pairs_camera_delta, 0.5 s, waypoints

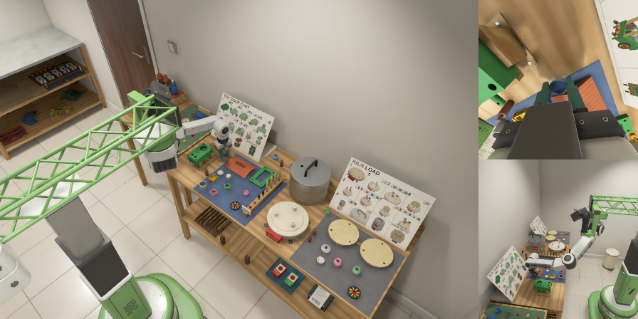R -91 -26 2088, 4 70 71, 89 -36 30, 33. Base. Camera 2305, -4 -71 -71

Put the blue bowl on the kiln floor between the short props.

position x=+92 y=+70 z=-142 rotation rx=+0.7 ry=+20.3 rz=+20.8 grip=-4 | base forward=+0 left=+0 turn_left=+0.0
